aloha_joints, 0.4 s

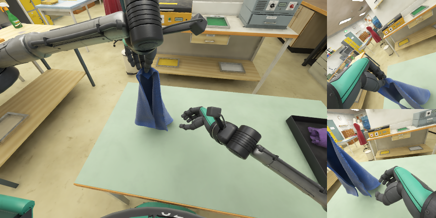R joints 18 48 -46 130 16 -47 96, 413 -15 966, 13 74 -66, 98 -17 -1, 30, tips 15 26 124, 21 70 125, 4 71 125, -12 71 122, -28 73 109. L joints 91 41 -76 125 43 -111 91, 468 120 1154, 22 10 -97, -89 -38 -25, 0, tips 10 -37 124, 21 -50 126, 4 -53 127, -12 -47 122, -28 -49 109. Torso joints 328. Base. Head 9 46. Camera 100 12 1382, 65 10 -75, 15 -99 -1
[1.581, 0.716, -1.318, 2.179, 0.759, -1.932, 1.596, 0.00, 0.010, -0.037, 0.124, 0.021, -0.050, 0.126, 0.004, -0.053, 0.127, -0.012, -0.047, 0.122, -0.028, -0.049, 0.109, 0.315, 0.831, -0.809, 2.272, 0.271, -0.828, 1.674, 0.31, 0.015, 0.026, 0.124, 0.021, 0.070, 0.125, 0.004, 0.071, 0.125, -0.012, 0.071, 0.122, -0.028, 0.073, 0.109, 0.328, 0.000, 0.000, 0.000, 0.150, 0.801]

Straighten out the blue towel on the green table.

[1.581, 0.716, -1.317, 2.179, 0.760, -1.933, 1.596, 0.00, 0.021, -0.078, 0.101, 0.019, -0.027, 0.114, 0.005, -0.039, 0.119, -0.012, -0.047, 0.122, -0.028, -0.049, 0.109, 0.280, 0.660, -0.857, 2.229, 0.079, -0.931, 1.720, 0.24, 0.016, 0.032, 0.122, 0.021, 0.065, 0.124, 0.004, 0.068, 0.124, -0.012, 0.070, 0.122, -0.028, 0.072, 0.109, 0.328, 0.000, 0.000, 0.000, 0.150, 0.801]
